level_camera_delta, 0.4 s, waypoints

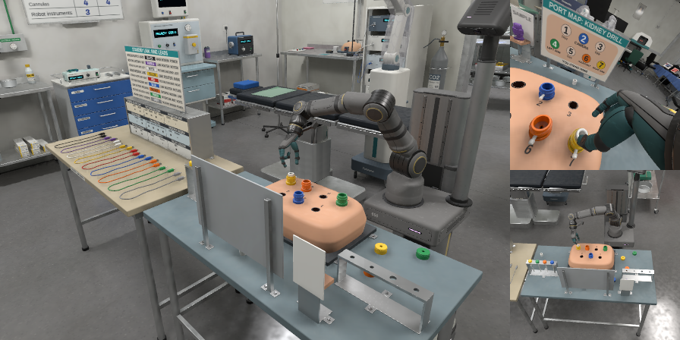R 113 557 1316, 16 94 -30, -89 0 -46, 24, tips 13 14 104, 13 65 105, 5 36 62. Base. Camera 757, -2 40 92, 100 4 0

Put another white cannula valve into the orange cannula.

R501500499500500500501t500500500i500500500m500500500 B501486500
